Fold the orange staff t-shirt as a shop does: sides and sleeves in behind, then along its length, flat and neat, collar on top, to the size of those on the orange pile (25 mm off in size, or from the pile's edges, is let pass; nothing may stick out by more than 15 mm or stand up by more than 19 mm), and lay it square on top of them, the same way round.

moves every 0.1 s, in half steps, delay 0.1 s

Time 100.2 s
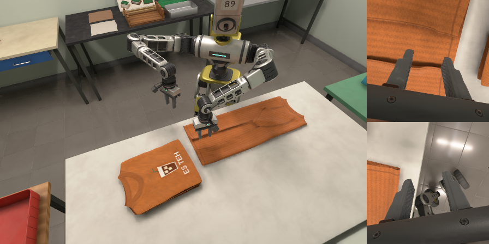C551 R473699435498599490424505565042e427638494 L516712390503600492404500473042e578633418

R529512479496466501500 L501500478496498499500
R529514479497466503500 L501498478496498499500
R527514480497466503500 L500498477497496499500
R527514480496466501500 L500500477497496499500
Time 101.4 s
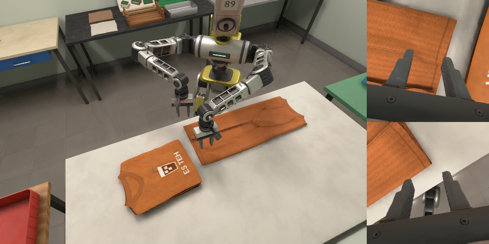C551 R490707423503599485400503500042e435640479 L517712377505599487405500467042e575639418

R519510487497476503500 L500500483497498499500
R519510487496478501500 L501500485497498499500
R517508488498478501500 L501500485
R517506488498480501500 L499498485498498501500
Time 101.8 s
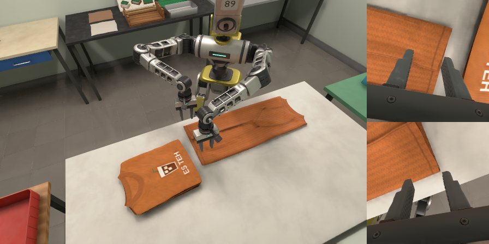C551 R495710420505599484402501479042e438642474 L517712373506599485406500465042e573641418

R516506490498482501500 L500498487
R514508491498484501500 L501498489498498501500
R512506492500486500500 L501500491
R507504495500490500500 L500502494
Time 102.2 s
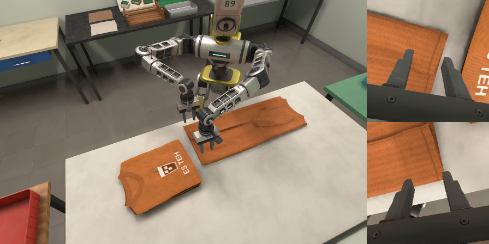C551 R498711418506598483405500467042e440643472 L517711370506599484407500464042e573641418

hold
L500500500
hold
L500500500
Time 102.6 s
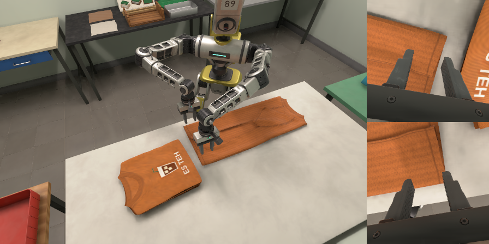C551 R499712417507598484407500463042e440644471 L517712369506599484407500464042e572642418

R500506500 L500506500
R500514500 L500514500
R500520500 L500520500
R499522498 L498522501
R499526498 L498526501
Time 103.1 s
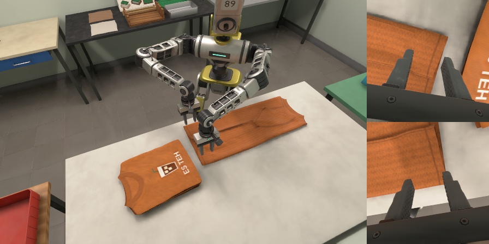C551 R499715417507598484407500463042e440646471 L517715369506599484407500464042e572644418

R498528501 L499530498
R498530501 L499530498
R500530500 L498530501
R500530500 L498530501
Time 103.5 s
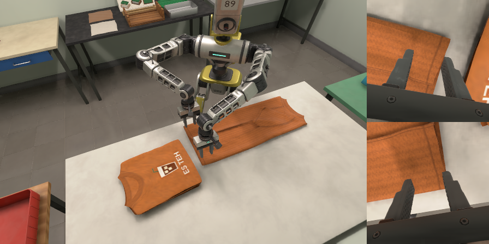C551 R498721417507598484407500463042e441649470 L517721369506599484407500464042e571648417

R500530500 L500528500
R500526500 L500526500
R500524500 L499524498
R498520501 L499520498
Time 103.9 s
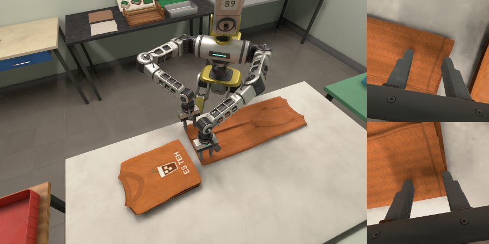C551 R498727417507598484407500463042e441652469 L517727369506599484407500464042e570652418

R497516499 L500516500
R499508498 L500508500
L500504500
R500502500
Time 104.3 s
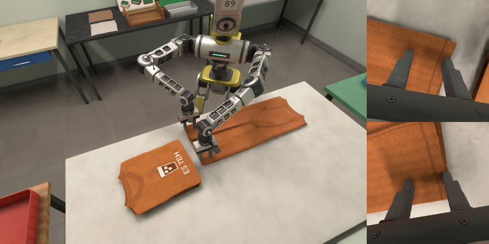C551 R498730417507598484407500463042e441653469 L517730369506599484407500464042e570653418

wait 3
R500502500500500500497 L500504500499500498497
R500504500
R500504500500500500497 L500504500500500500497
hold
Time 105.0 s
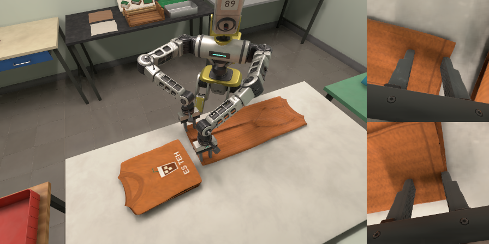C551 R498730417507598483407500463039e441653469 L517730369506598484407500464039e569654418

R500504500500500500497 L500504500500500500497
hold
R500504500500500500497 L500504500502500499497
hold
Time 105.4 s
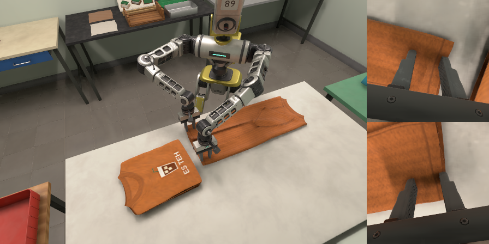C551 R498730417506598483407500463031e441653469 L517730369506598483407500464031e569654418

R500504500502500499497 L500504500500500500497
hold
R500504500500500500497 L501504502500500500497
hold
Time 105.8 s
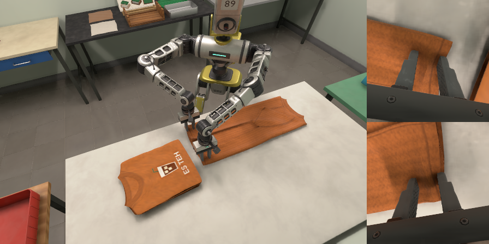C551 R498730417506598484407500463029e441653469 L516730369506598484407499464029e569654418

R500504500500500500497 L500504500501500497497
hold
R500504500502500499497 L500504500500500500497
hold
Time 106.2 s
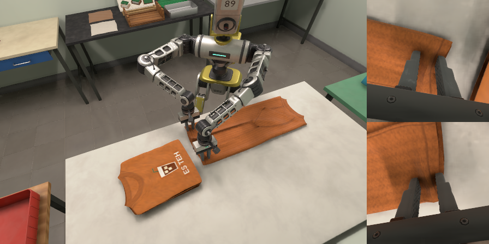C551 R498730417506598483407500464023e441653469 L516730369507598484407500464024e569654418

R500504500500500500497 L502504499500500500497
hold
R500502500500500500497 L500504500500500500497
hold
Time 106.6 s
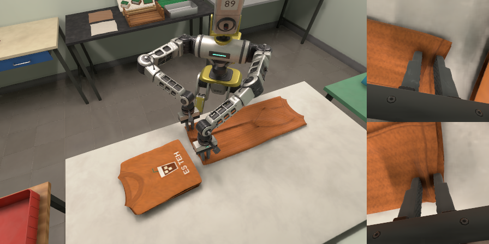C551 R498730417506598483407500464016e441653469 L516730369506598484407500464016e569654418

R500504500500500500497 L502504499500500500497
R500504500500500500494e505492496 L502504499502500499494
R500502500500500500495e505492496 L500504500502500499495
R500502500502500499497 L500504500500500500496
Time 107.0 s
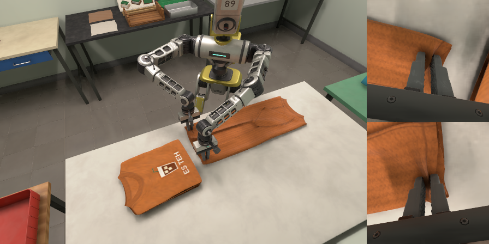C551 R498730417506598483407500464010e442652469 L517730369506599484407500464010e569654418

R500502500502500499497
R500502500500500500500 L501504502500500500497
hold
L500504500
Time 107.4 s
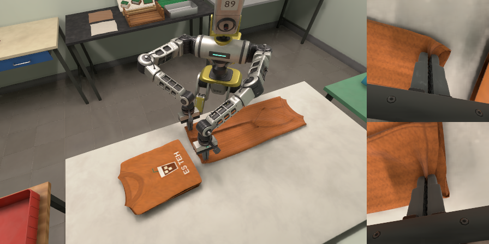C551 R498730417506598484407500464002e442652469 L517730369506598484407499464003e570654418

R499502498500500500497
hold
L500504500500500500504
R500502500500500500504
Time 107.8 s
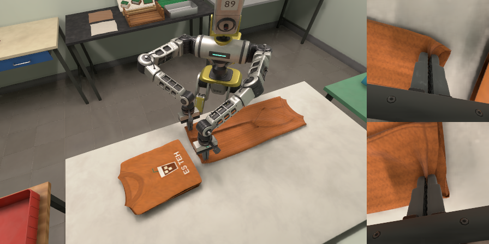C551 R498730417507598484407500464002e442652469 L517730369506598484407499464003e570654418

hold
hold
hold
hold
R502490499500500500490 L503492501502500499490
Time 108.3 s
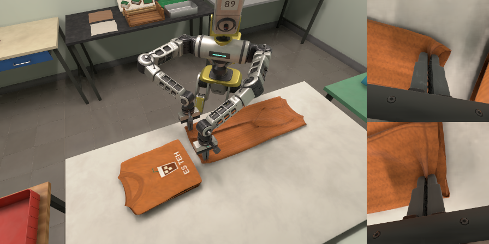C551 R498730417507598484407500464002e442652469 L517730369506598484407499464004e570654418

R505476502 L508478504
R508464504 L510466505
R510458503 L510458505
R510454503 L510452503499500498500
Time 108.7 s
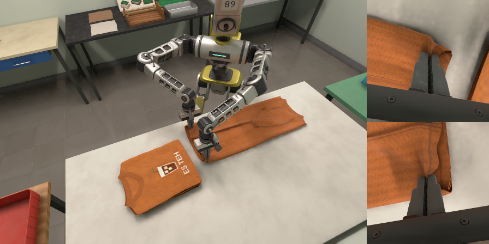C551 R500724418507598484407500464002e441650469 L518725370506599484407500464003e572650417

R510450503 L509448501
R507446502 L508446504498500501500
R507444502497500499500 L508446504498500501500
R507444502 L507444502
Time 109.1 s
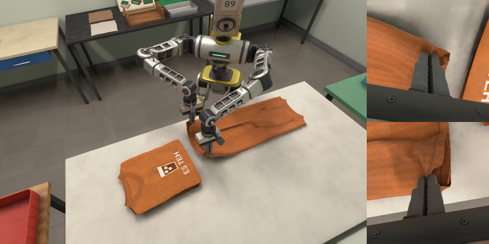C551 R502712418507598483407500464002e441643470 L520712371506598483407499464003e577641416

R505446502 L504444501499500498500
R505448502 L505448502497500499500
R505450502497500499500 L505452502497500499500e505468507
R503454501 L503454501e501470508
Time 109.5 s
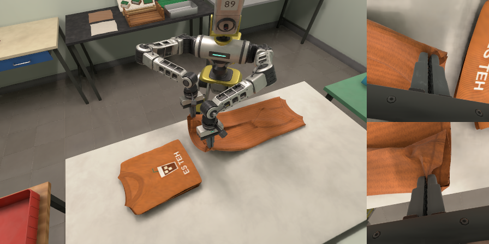C551 R503701419507598482407500464002e441639472 L521701371507598482407500464003e579637417

R501460502 L500458500499500498500
R502466499 L502466499
R502472499 L500472500
R500484500 L500484500
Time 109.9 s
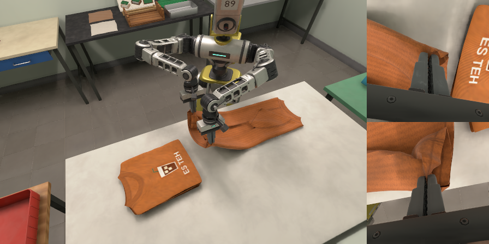C551 R503693419507598481407500464002e441635473 L522693371508598481407500464003e579632419

hold
L500500500
R500500500498500501500
R500500500
hold
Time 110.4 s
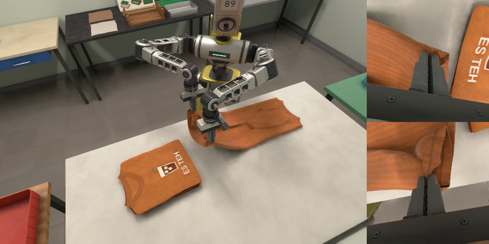C551 R503691419507598480407500464002e442634473 L522691371508598481407500464003e579631419

hold
hold
R500488500 L500488500498500501500
R498474501499500498500 L500474500
R498466501 L499466498497500499500
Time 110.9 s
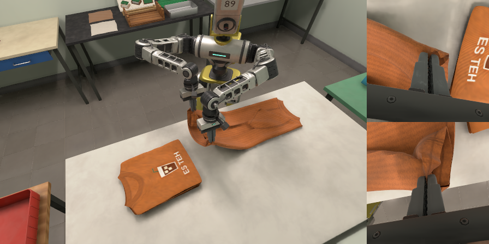C551 R503690419507598480407500464002e442634473 L522690371507598480407500464003e579631419

R498464501497500499500e501480510 L499464498
R498458501 L499458498497500499500
R498452501497500499500 L499452498497500499500
R498450501497500499500 L499450498497500499500
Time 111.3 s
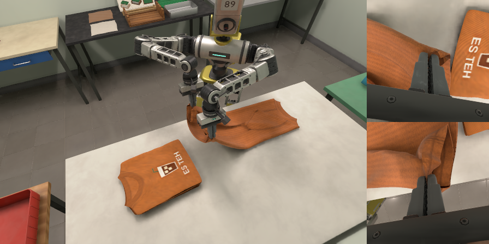C551 R503681419508597479407500464002e442630476 L522681371508597479407500464003e578628420

R498450501497500499500 L499448498497500499500e490476514
R499446503496500499500 L499446498497500499500
R499446503 L499446498495500498500
R498444501495500498500 L502446499495500498500
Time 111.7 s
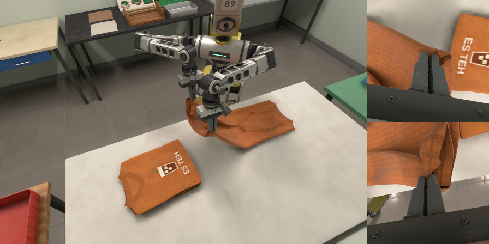C551 R502668420509597476407500464002e442625478 L521668370509597476407500464003e576622424

R500444500495500498500 L502444499495500498500
R500446500495500498500 L500446500493500498500
R500448500495500498500e505478513 L499448498492500496500
R500448500493500498500 L499450498494500496500
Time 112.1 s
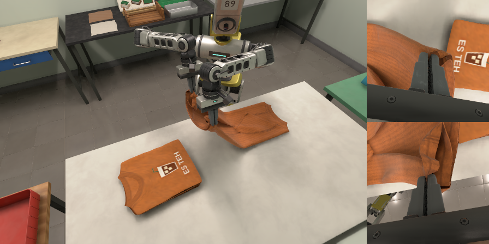C551 R502658420511596473407500464002e442623479 L522658370510596472407500464003e574620426

R500452500493500498500 L500450500495500498500
R501456502495500498500 L500454500493500498500
R500458500495500498500 L500458500
R500462500495500498500 L500462500495500498500
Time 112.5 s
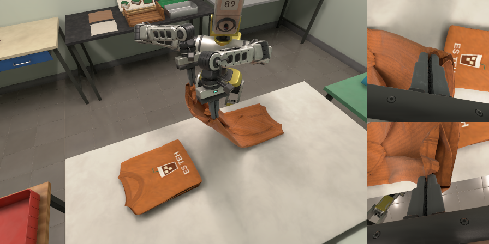C551 R502647420512594468407500464002e443618482 L522647370512594468407500464003e569617430

R500466500495500498500 L500466500
R500470500 L499472498496500499500
R500476500497500499500 L500476500496500499500
R500486500
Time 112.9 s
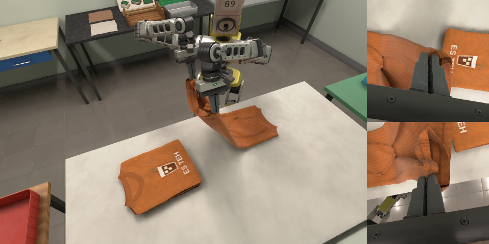C551 R502640420514593466407500464002e444616483 L521640370513593466407500464003e565617433

L500496500
hold
hold
hold
hold
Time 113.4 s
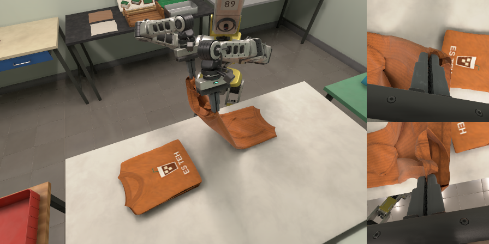C551 R502639420514593465407500464002e445616483 L522639370513593465407500464003e564617434

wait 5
R510506503 L509504501502500499500
R518514509503500501500 L519512506e545478491
R525518510 L525516510503500501500e559472488
R527516512503500501500 L529518511
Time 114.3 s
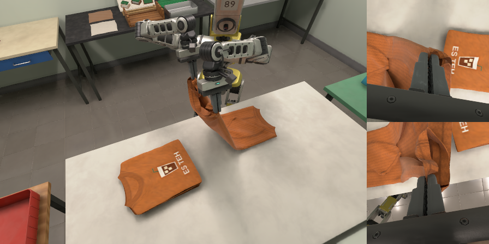C551 R505641421513593466407500464002e445616482 L524641371514593466407500464003e568615432

R529518511504500501500 L529520511505500502500
R532522512504500501500e513492494 L532522512
R535524515504500501500 L534522514504500501500
R536524519504500501500 L537522515505500502500
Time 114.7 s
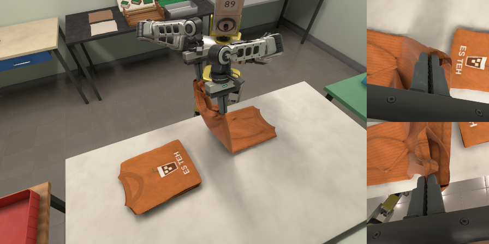C551 R511645423512594468407500464002e448615481 L531646373512594468407500464003e581611430

R538526519505500502500 L539524516505500502500
R542526517505500502500 L544528517505500502500
R542526517505500502500 L544528517505500502500
R543526519 L544526517505500502500
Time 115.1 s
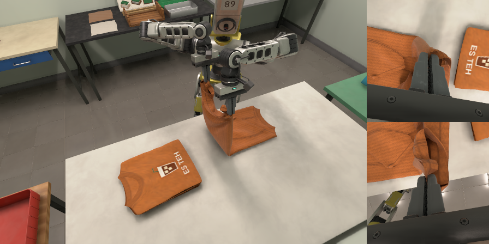C551 R521652428510595472407500464002e453613477 L541652377510595472407499464003e598610427

R544526519501500504500 L544526517503500503500e558498503
R544526519502500506500 L546526516502500506500
R546526518502500506500 L548526515502500506500
R544528519502500506500 L546526516502500506500
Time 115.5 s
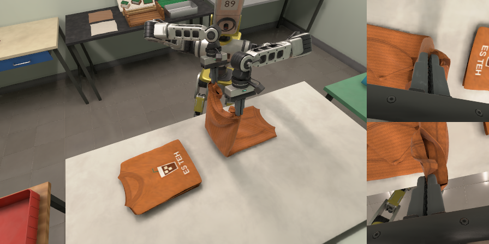C551 R531658432507596473407497464002e460612473 L551658381507596473407496464003e611611428

R544526517502500506500 L544526517502500506500
R544524517500500506500 L544524517502500506500
R544522517500500506500e545486491 L544524517502500506500
R542522517501500504500 L542522517502500506500
